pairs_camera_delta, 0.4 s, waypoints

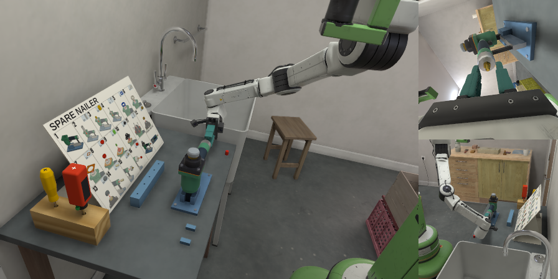R -3 3 1019, -17 58 -80, -2 81 59, 32. Base. Camera 657, 11 -85 -52

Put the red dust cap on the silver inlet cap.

position x=+18 y=-6 z=+14 rotation rx=+14.0 ry=-11.1 rz=+0.0 grip=-2 | base forward=+0 left=+0 turn_left=+0.0
